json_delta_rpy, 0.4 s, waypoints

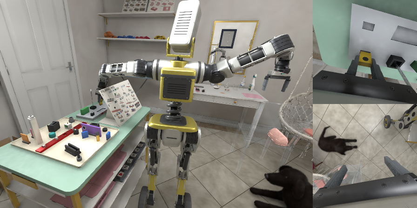R 192 -649 339, 0 0 -100, 0 100 0, 110. L 366 699 66, 3 21 -98, -99 14 0, 33. Base. Camera -814 18 560, 92 11 -37, 13 -99 4

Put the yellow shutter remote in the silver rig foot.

{"left": {"position": {"x": 0.5, "y": -0.5, "z": -10.5}, "grip": 0.21}}
